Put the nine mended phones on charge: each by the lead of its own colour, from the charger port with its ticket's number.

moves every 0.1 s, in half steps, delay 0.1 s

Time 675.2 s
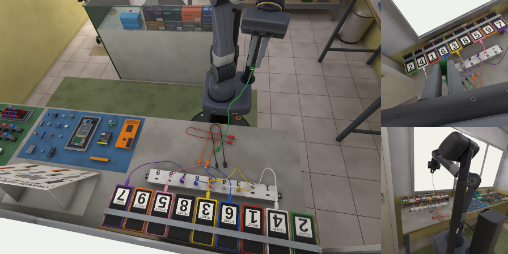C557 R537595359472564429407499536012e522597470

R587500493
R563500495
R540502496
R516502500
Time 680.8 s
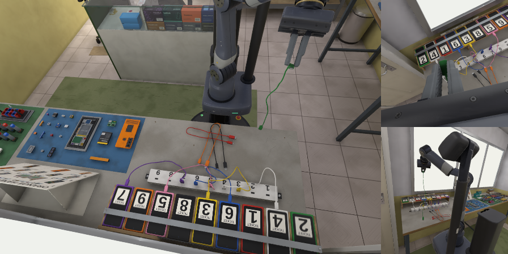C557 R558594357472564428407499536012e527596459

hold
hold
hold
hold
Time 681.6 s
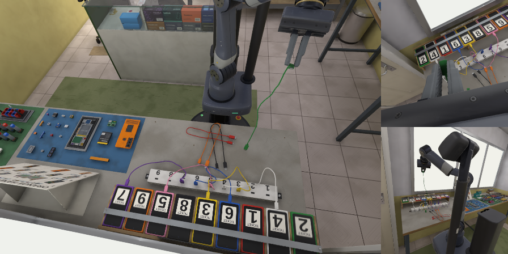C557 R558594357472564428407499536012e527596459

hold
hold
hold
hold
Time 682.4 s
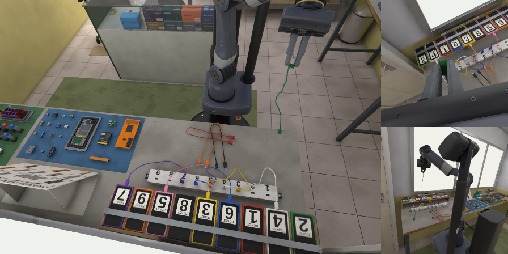C557 R558594357472564428407499536012e527596459

hold
hold
hold
hold
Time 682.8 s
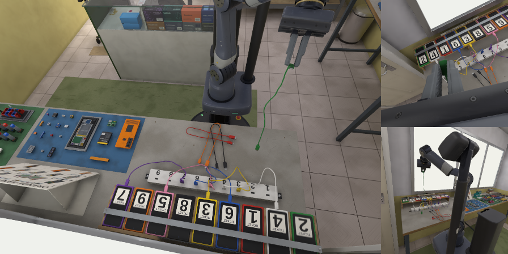C557 R558594357472564428407499536012e527596459

hold
hold
hold
hold
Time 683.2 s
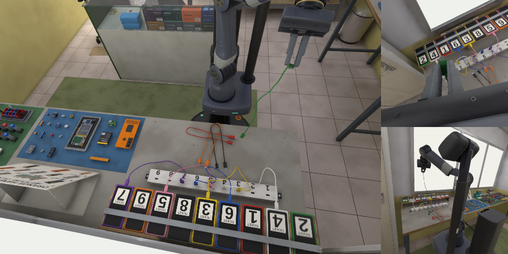C557 R558594357472564428407499536012e527596459

hold
hold
hold
hold
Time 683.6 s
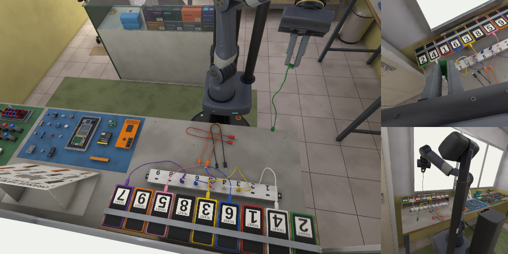C557 R558594357472564428407499536012e527596459

hold
hold
hold
hold
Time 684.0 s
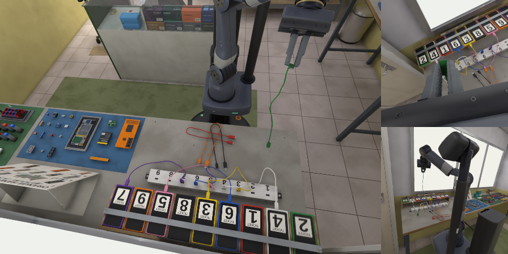C557 R558594357472564428407499536012e527596459

hold
hold
hold
hold
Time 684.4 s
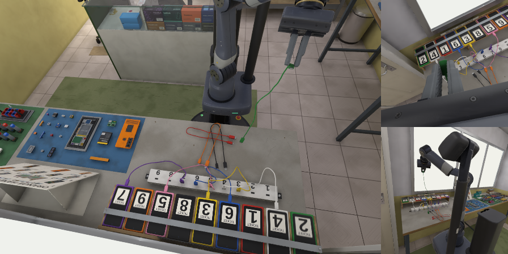C557 R558594357472564428407499536012e527596459

hold
hold
hold
hold
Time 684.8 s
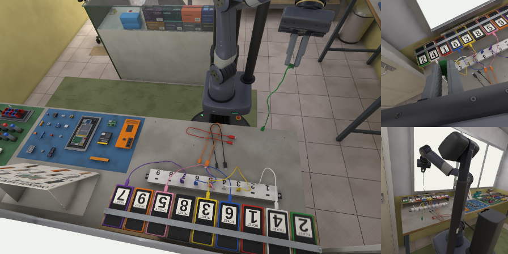C557 R558594357472564428407499536012e527596459

hold
hold
hold
hold
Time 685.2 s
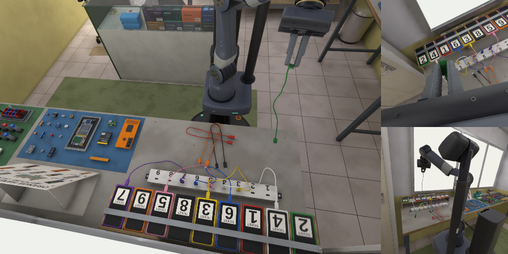C557 R558594357472564428407499536012e527596459

hold
R503510503502492499500
R511522507503482500500
R519534510503466500500
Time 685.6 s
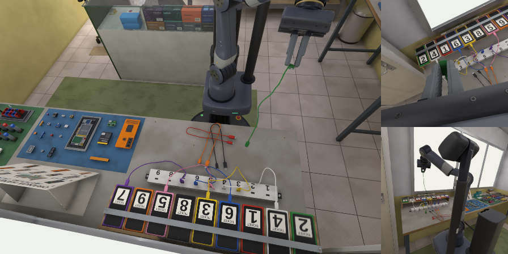C557 R558595357474564428406499533012e527596459

R529548510504454499500
R538562505504446499500
R549574496504440499500
R556582483506440501500
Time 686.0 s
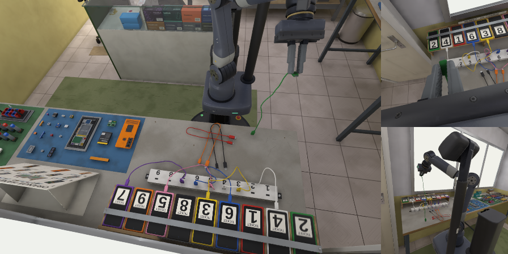C557 R565605359497567425400498502012e521596468

R560590469507444502500
R562594459508450501500
R559594455508458501500
R549584455510478500500
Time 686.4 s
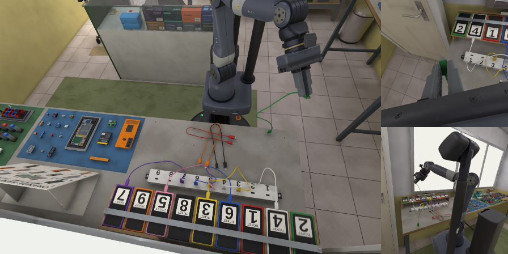C557 R578624353527571434408499461012e524596466

R539580456516500500500
R527572460518524500500
R518570459520544502500
R513566459518556503500
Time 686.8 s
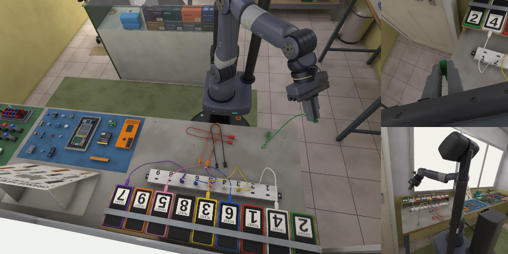C557 R587641343528577443409503460012e531596452

R513568456514562504500
R513570456508564504500
R512574454505566506500
R508576447502560506500
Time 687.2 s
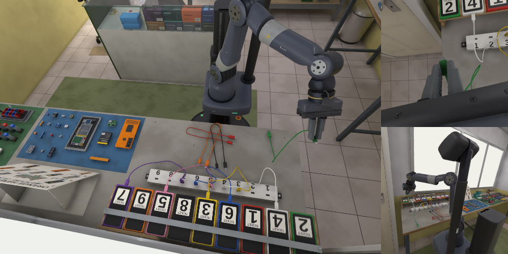C557 R590656333500584445400503503012e543600436

R501578438501546504500
R489580426506522501500
R478582417512500498500
R472580412513482497500
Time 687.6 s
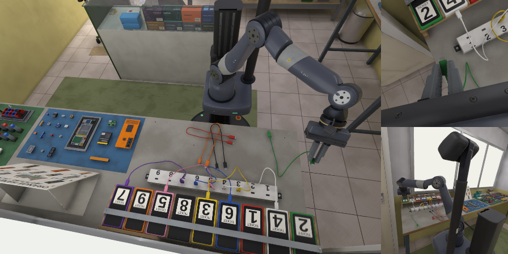C557 R591673320480585451407498536012e555610418

R472578415512474495500
R478576425509478495500
R482574434506484495500
R488562450503490497500
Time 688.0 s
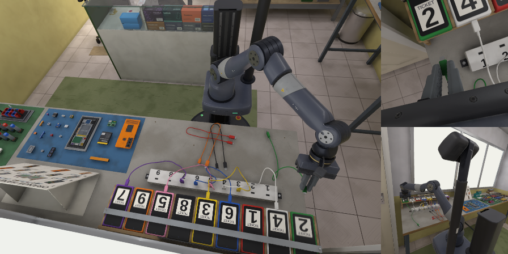C557 R585690301488590458402498522012e556622401

R491546466
R495528481
R497516490
R497504497
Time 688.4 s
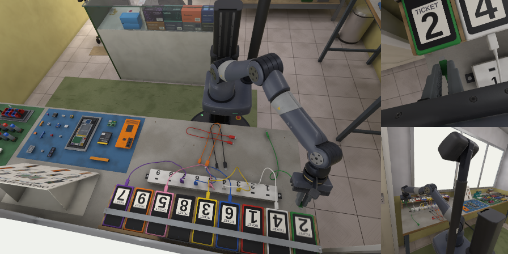C557 R583701293491591459402498518012e556630393

R498502501500498500500
hold
hold
hold
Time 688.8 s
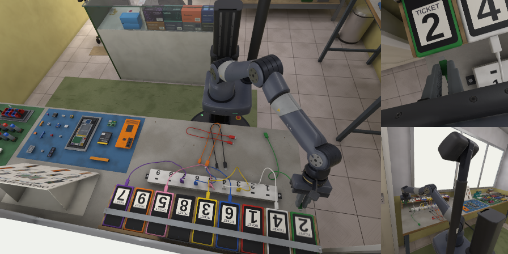C557 R583702292491591459401498517012e556631393

hold
R498498504
hold
hold
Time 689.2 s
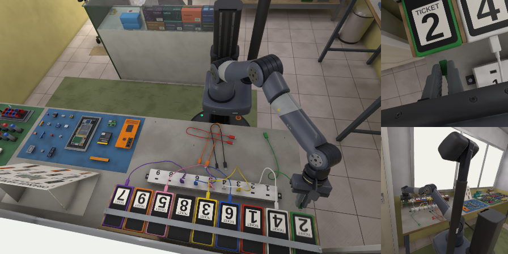C557 R583702292491591459401498517012e556631393

hold
R499498498
R499498493
R498500491
R496500493
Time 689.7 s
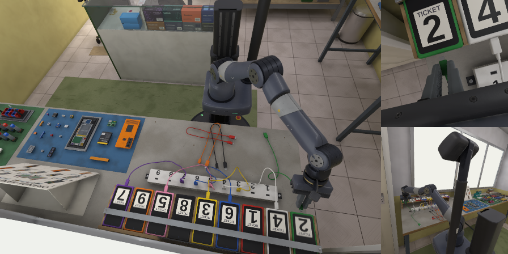C557 R583702291491591459401498517012e556631392

R495498494
R496500493
R495500488
R496502485
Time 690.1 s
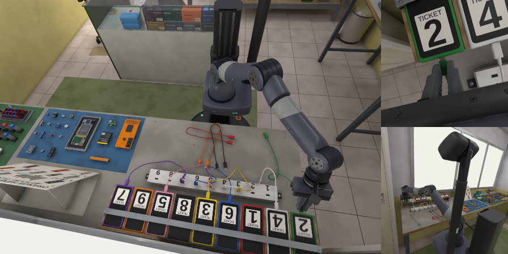C557 R583701289491591459401498517012e556633391

R496502485
R497502487
hold
hold
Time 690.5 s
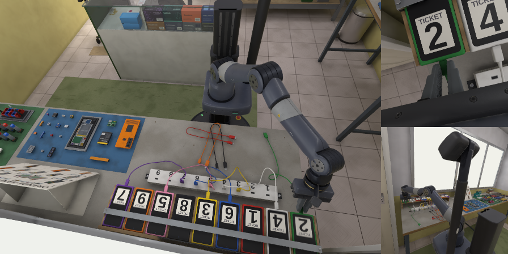C557 R583701288491591460401498517012e557636389

R498502494
R499500498494500499516
R498500501
hold
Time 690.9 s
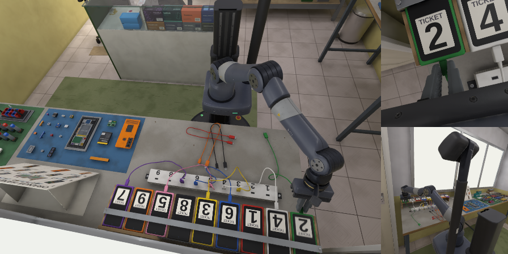C557 R583701288491591459401498517017e556635390

hold
R500496503
R501488507
R500478516502500499500
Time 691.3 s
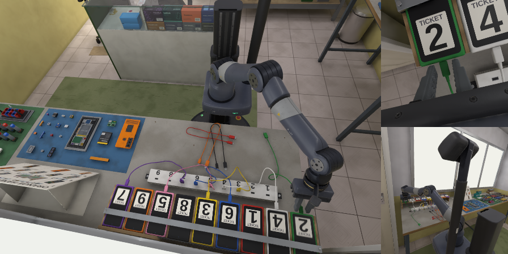C557 R583701288491591458401498517028e556634390

R501464533504500499500
R501454551508498501500
R499454578521496501500
R494466600534494501500
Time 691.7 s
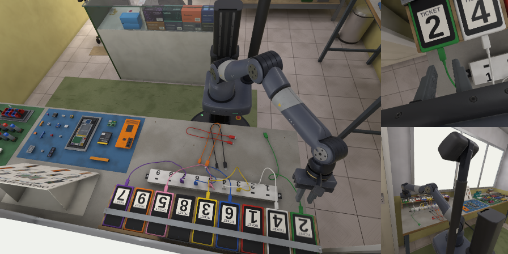C557 R583693296492593463401497516028e555628395

R491478621545492502500
R488492634554490503500
R487500639558490502500
R486502641558490499503
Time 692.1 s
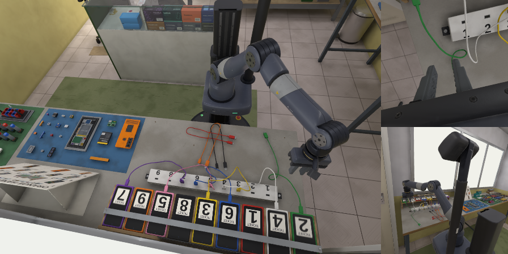C557 R582689322492600496401492508028e553621402

R484502642559490496500
R483502638556490496500
R483512628552490497500
R486526615546492496500
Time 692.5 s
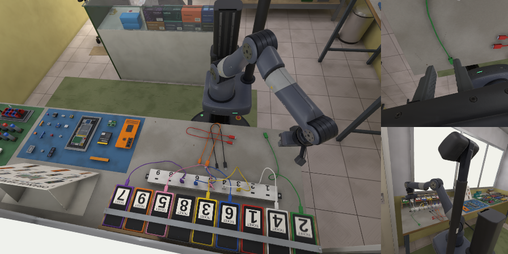C557 R579689352493593535400494497031e550616407

R490548586536494496500
R492566563527496496500
R493586545522498498500
R494592531514498499500
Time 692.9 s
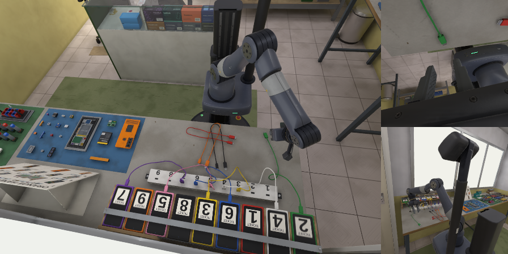C557 R577700369493582557400498492031e550615407

R496588524512498498500
R498574520509500498500
R497554515506500498500
R498534510
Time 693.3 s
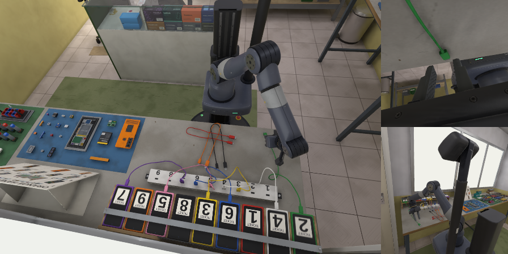C557 R576718374494577563400499491031e553622400

R498516504
R498506501500500500500
hold
hold
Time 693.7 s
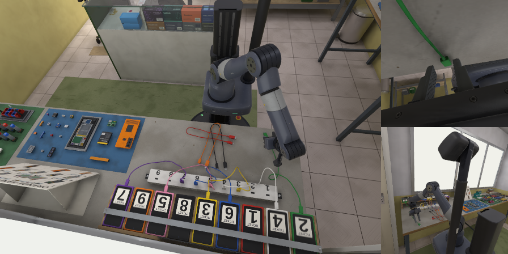C557 R576721374494577564400500491031e554624398

hold
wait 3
R498506507506496501500
R496510514511490501500
R495518522511490501500
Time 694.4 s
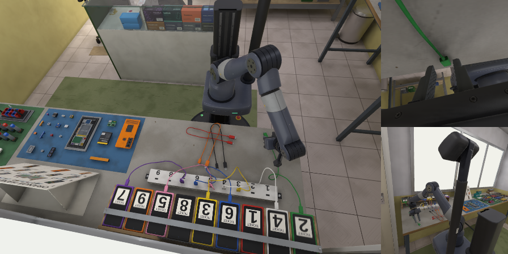C557 R576722375492575566401500489031e554625398

R494520528508492501500
R495516525506494501500
R497510518
R498506510
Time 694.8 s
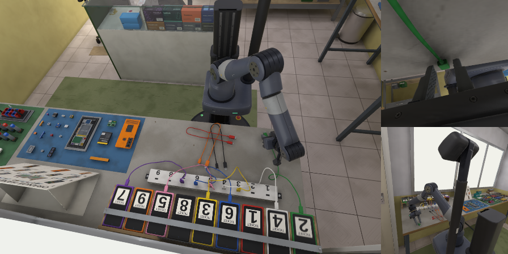C557 R575725380488571570401500483031e556627396

hold
hold
R498500501500500500469
hold
hold
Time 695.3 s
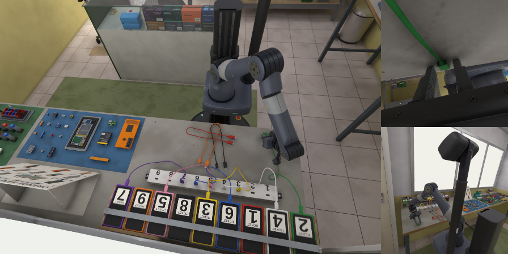C557 R575725380488571570401500483027e557627397

hold
hold
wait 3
R498494501
R497482500
